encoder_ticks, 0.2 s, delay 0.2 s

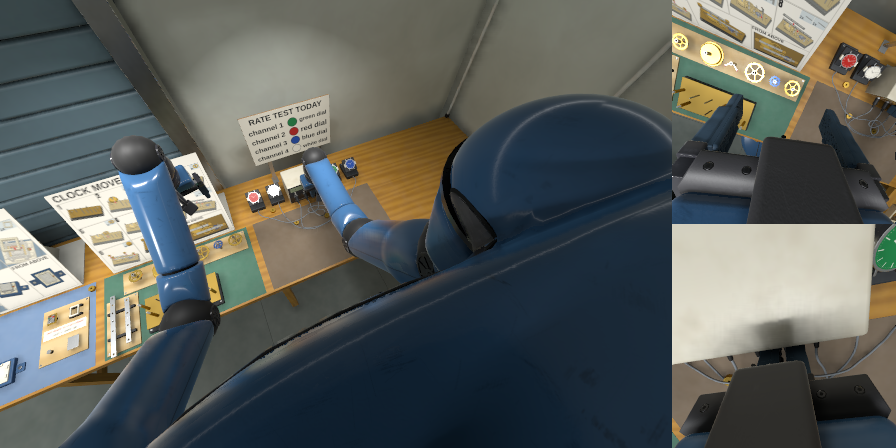R joints 12 26 64 0 -80 0, 615 -332 48, 17 -4 -98, -21 -98 0, 10. L joints -19 36 94 -6 -114 16, 624 47 303, 28 0 -96, 0 -100 0, 94. Torso joints 803. Camera 84 -40 862, 39 -29 -87, -60 -80 0
2186,2339,2779,2046,1143,2050,10,1829,2455,3114,1983,749,2231,94,803

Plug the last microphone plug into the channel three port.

2187,2341,2775,2047,1145,2049,28,1829,2455,3114,1983,750,2231,94,803
